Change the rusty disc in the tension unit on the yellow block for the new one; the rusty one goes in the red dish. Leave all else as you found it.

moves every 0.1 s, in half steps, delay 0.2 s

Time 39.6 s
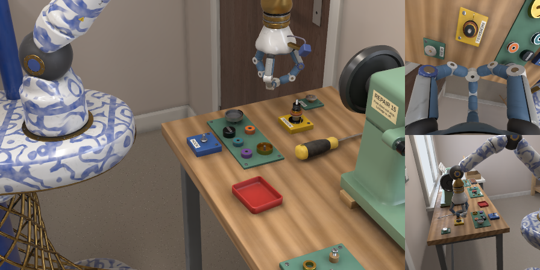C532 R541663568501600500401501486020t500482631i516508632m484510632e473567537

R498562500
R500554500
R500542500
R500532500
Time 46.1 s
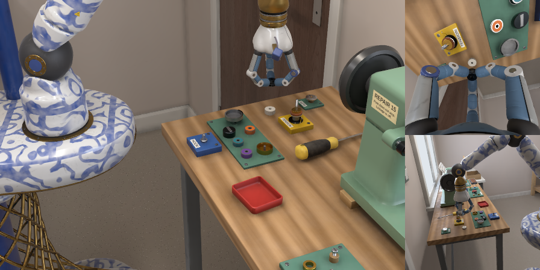C532 R539661565500600500416500554014t500484632i513507632m487507632e469564540

R474512520500536502500
R476518518500538500500
R480524514500538500500t500503499i497497498m504497498
R484528512500536500500
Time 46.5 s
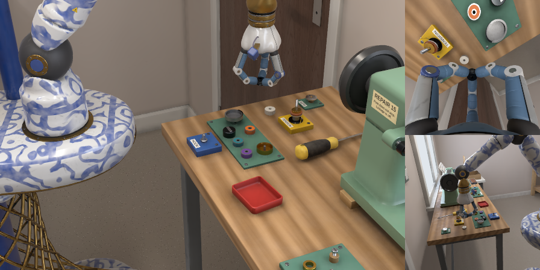C532 R533663569500600500434500575014t500484632i513507632m487507632e466561544

R490538508500528500500
R494552504
R498556502
R500554500500500500500
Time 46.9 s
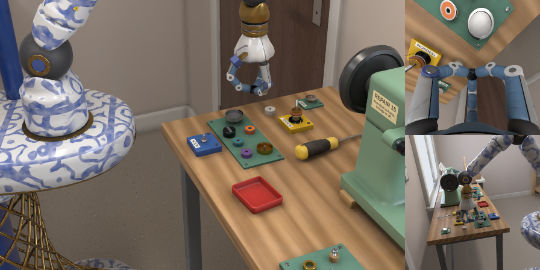C532 R530671571500600500453500588014t500484632i513507632m487507632e466561547

R500544500
R500530500
R498518500
hold
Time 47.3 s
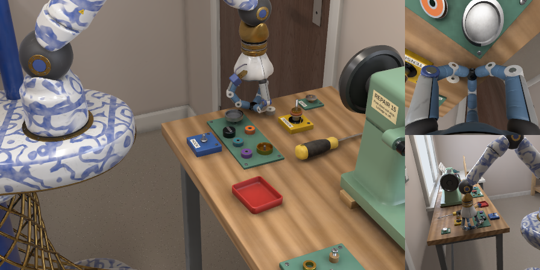C532 R530681572500600500453500588014t500484632i513507632m487507632e472566547

hold
R500502500500502500500t500502499i497498499m503498498
Rt500501500i499499500m501499500
Rt500499500i501500500m499500500
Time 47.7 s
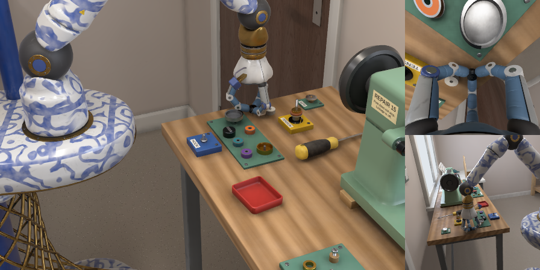C532 R529683572500600500453500588013t500484632i513507632m487507632e473566547

Rt500498500i501501500m499501500
Rt500498500i502501500m498501500
R500496500t500497500i502501500m498501500
R500478500t500495500i505503500m494504500
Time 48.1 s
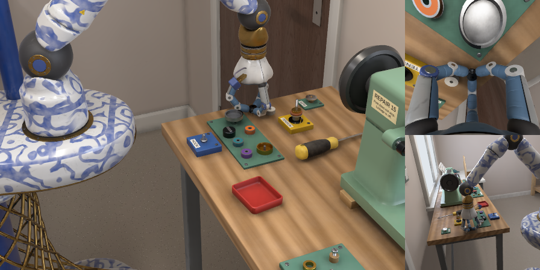C532 R529683572500600500454500589016t500483632i514507632m486507632e473567548

R500456500t500495500i505504500m494504500
R500438500t500496500
R502430498500498500500i503502500
R506440494500488500500
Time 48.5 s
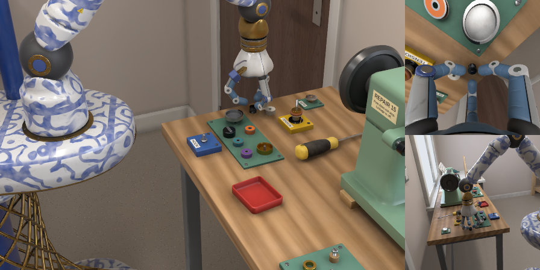C532 R529677572500600500454500589027t500477632i519510632m481511632e470565547

R510456492500474502500i501501500
R516468490500466502500
R520474484500462500500
R524482482500462500500
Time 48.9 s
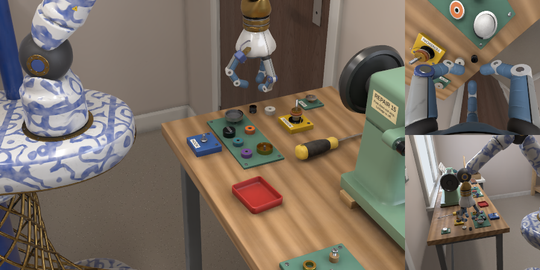C532 R531665570500600500443500582031t500476632i521512632m480511633e465561546

R526488480500462500500
R528492477500462500500
R528496477500462500500
R530498479500462500500
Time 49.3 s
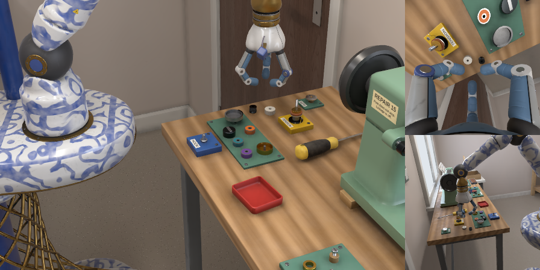C532 R536661566500600500422500562031t500476632i521512632m480511633e467562542

R530500477500462500500
R530500477500462498500
R530500477500462498500
R528500477500462500500
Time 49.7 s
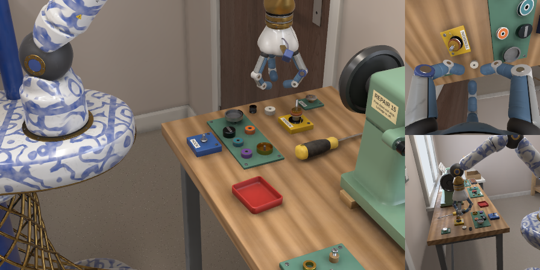C532 R543661562499600500407499537031t500476632i521512632m480511633e471566538

R528500477498462500500
R528500477500464498500
R528506481500464498500
R522518486500468500500
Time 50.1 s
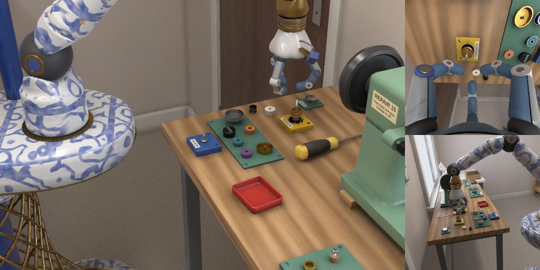C532 R549661557500600500400500509031t500476632i521512632m480512633e475570535

R512532490500474500500
R504542496
R502544498500496498500
R500538500
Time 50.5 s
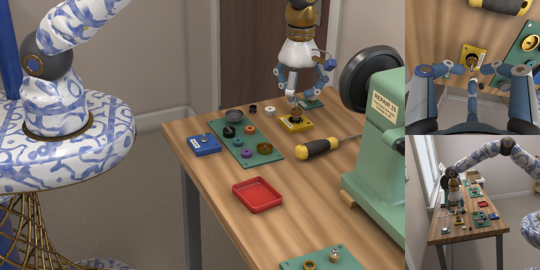C532 R553666554500600500401500487031t500476632i521512632m480511633e479575532

R500526500
hold
R498504500
R498500500
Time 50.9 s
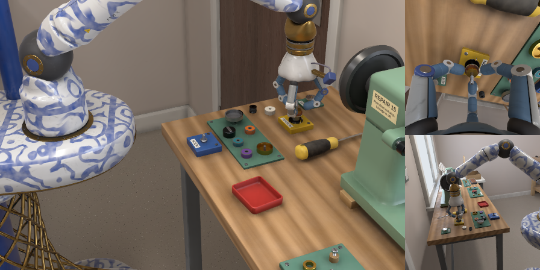C532 R553673554500600500401500486031t500476632i521512632m480512633e481578531

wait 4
Rt500505500i496498500m504498500
hold
Rt500505500i496498500m504498500
Rt500503500i496498500m504498500
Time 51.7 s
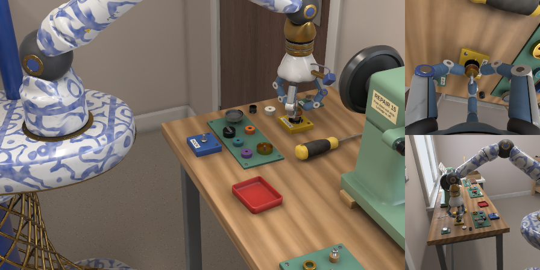C532 R553673554500600500401500486030t500477632i520512632m480511633e481578531

Rt500503500i496498500m504498500
Rt500503500i496498500m504498500
Rt500504500i496497500m504497500
Rt500499500i496497500m500499500
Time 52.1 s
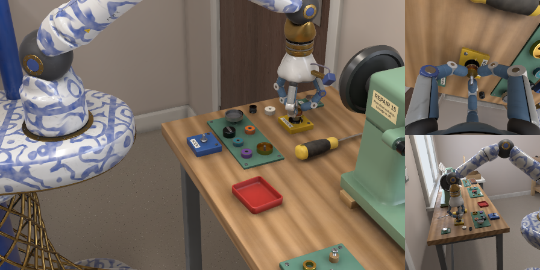C532 R553673554500600500401500486019t500482632i515509632m485509633e481578531

Ri496497500
Rt500502498i498499498m503498498
Ri498499497m505498497
hold
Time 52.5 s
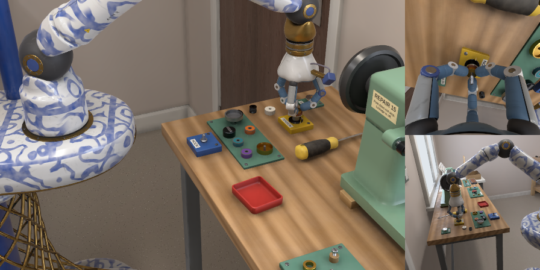C532 R553673554500600500401500486015t500482633i512507633m486507633e481578531

R500494500m504498498
R500482500
R500472500
R500470500
R500468500
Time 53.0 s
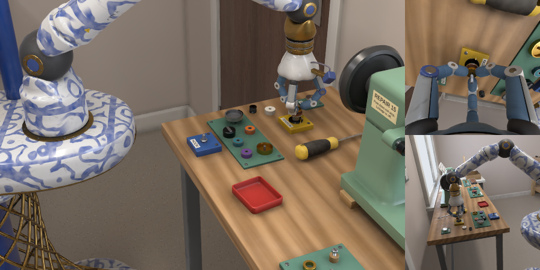C532 R553672554500600500401500486015t500483633i513507632m487508633e481577531

R500466500
R498470506500508500500
R496474516500522502500
R497480526500532502500
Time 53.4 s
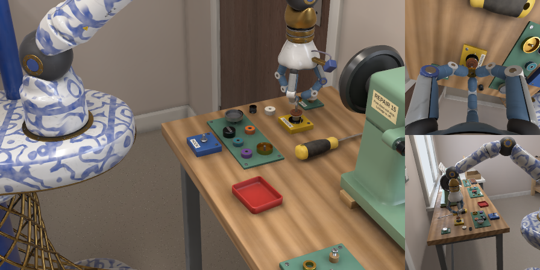C532 R553665554501600500401501486015t500483633i513507632m487508633e479575531

R495490532500536500500
R493498536500536500500t500504498i496498498m504497497
R493500536500536500500m505497497
R493500536500536500500
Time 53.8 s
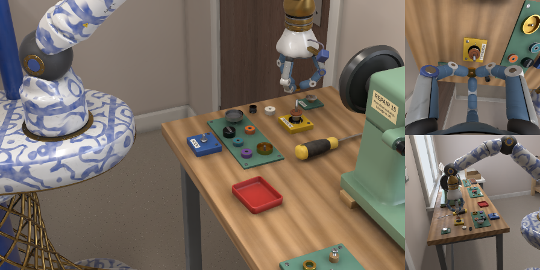C532 R552661559500600500400500508015t500483633i513507632m487508633e478573535

R493500536500534500500
R493500538500534500500
R493500538500536500500
R493502536500536500500
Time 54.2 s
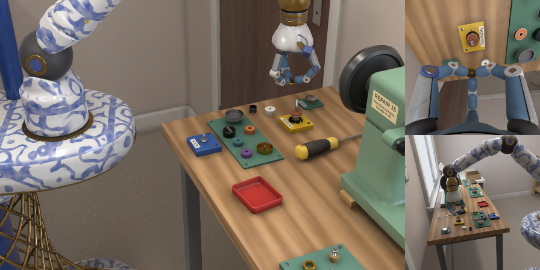C532 R550661567500600500406500534015t500483633i513507632m487508633e478572541

R493504536502536500500
R493510534502536500500
R495518530500536500500
R496526524500532500500
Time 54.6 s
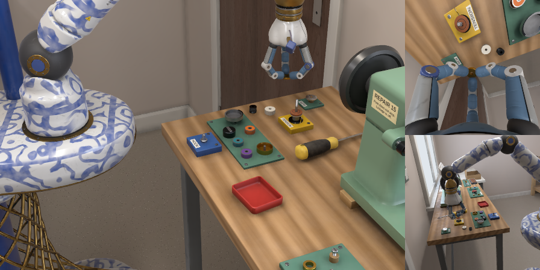C532 R549662575500600500419500558015t500483633i513507632m487508633e478571546

R496532518500528500500
R498542510500520500500
R500554506
R500556502500502500500
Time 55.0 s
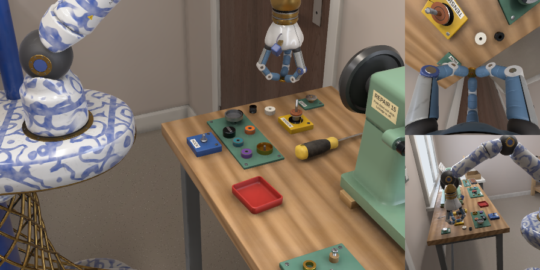C532 R548667580500600500435500576015t500483633i513507632m487508633e479572550

R500552500
R500540500
R500528500
R498516500
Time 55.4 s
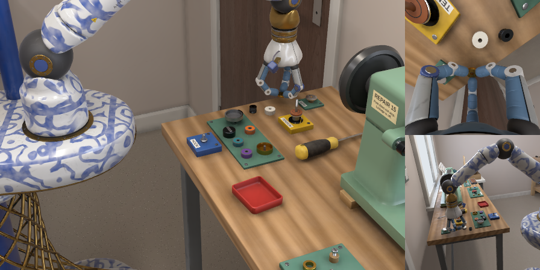C532 R548679581500600500439500579015t500483633i513507632m487508633e483577551

hold
hold
hold
R500500500500502500500t500503498i497498499m504497497
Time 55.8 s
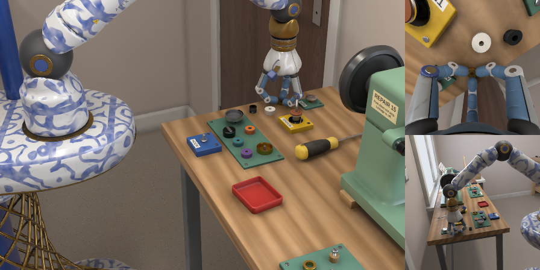C532 R548683581500600500439500579015t500483633i513507632m487508633e484578551

Rt500501499i499499499m501499499
Rt500499500i501500500m499500500
Rt500498500i501501500m499501500
Rt500497500i502502500m498501500
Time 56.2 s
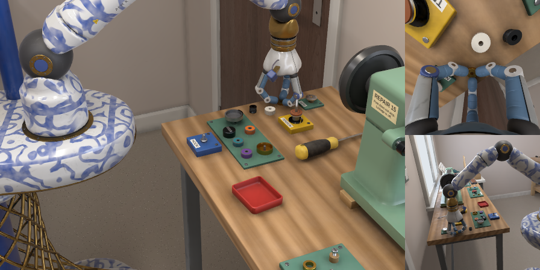C532 R548683581500600500439500579016t500483633i513507632m487508633e484578552

R500496498t500495500i505503500m494503500
R500478498t500492500i509505500m491505500
R500458500e484480504
R500436500
R500426498500498500500
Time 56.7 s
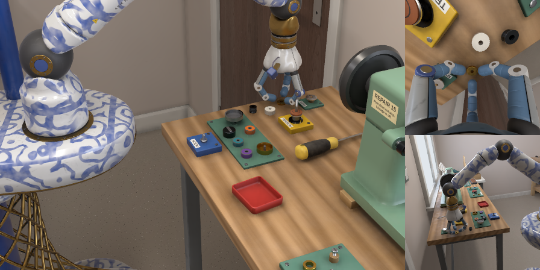C532 R548680581500600500439500580030t500476633i519511632m480511633e483578551

R502436492500488500500
R502454486500476500500
R504468478500466500500
R505476470500462500500
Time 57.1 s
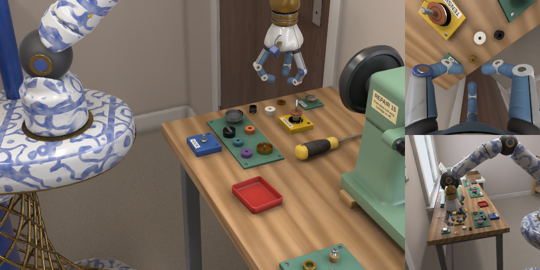C532 R548666580501600500434500575037t500473633i523513633m477513633e479572551

R507482466500462502500
R507490464500462502500
R507496462500462500500
R507500460500462500500
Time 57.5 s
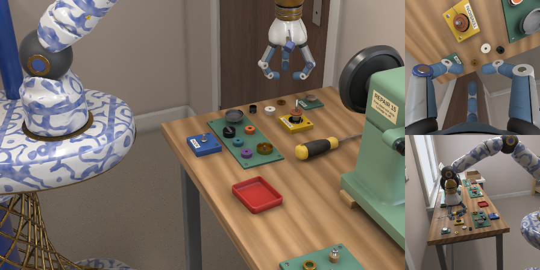C532 R549661573500600500416500554037t500473633i523513633m477513633e478571546

R507500460500462500500
R507500460498462500500
R507500462498462500500
R507500462500462500500
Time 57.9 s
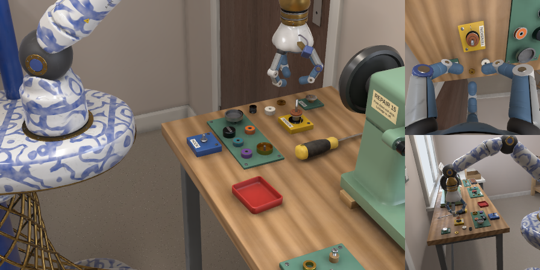C532 R551661565500600500404500528037t500473633i523513633m477513633e478572540

R507502462500462500500
R507508464500464498500
R506524476500472500500
R502540486500480500500
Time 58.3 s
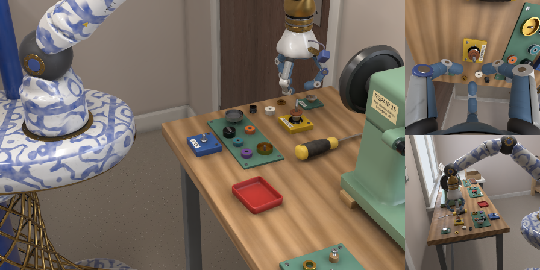C532 R553661556500600500400500499037t500473633i523513633m477513633e478573535

R502548496
R500548498
R500538500500500500500
R500524500
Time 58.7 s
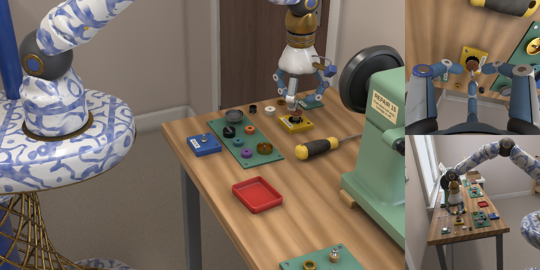C532 R553670554500600500401500487037t500473633i523513633m477513633e480576532

R498512500
hold
hold
hold
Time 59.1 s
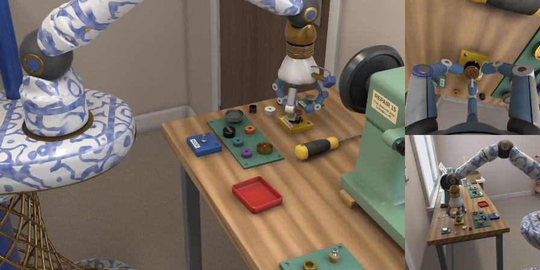C532 R553675554500600500401500487037t500473633i523513633m477513633e482578532

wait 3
Rt500506500i496498500m505498500
hold
Rt500506500i496498500m505497500
Ri496497500m505497500
Rt500503500i496497500m505497500
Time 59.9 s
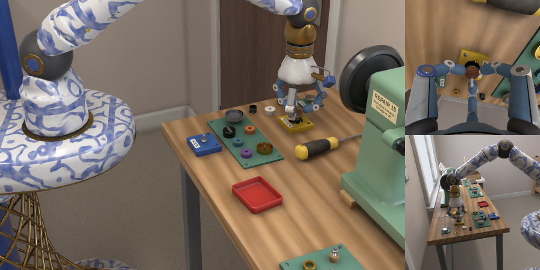C532 R553675554500600500401500487029t500478633i520512633m481512633e482578532

Ri496497500m505497500
Rt500498500i495498500m500500499
Rt500500499i499500500m502499499
Rt500502498i497499498m504497497
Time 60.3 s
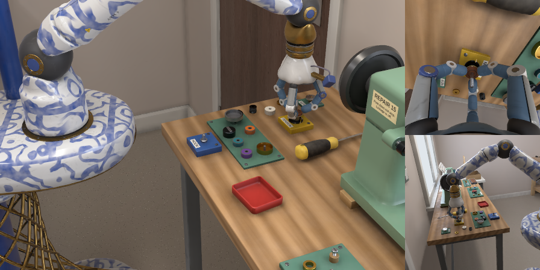C532 R553675554500600500401500487021t500480633i516509633m484510634e482578532

Rt500504498i496498497m506496497
Rt500503499i497498498
Rm505497497
R500494500i496498497
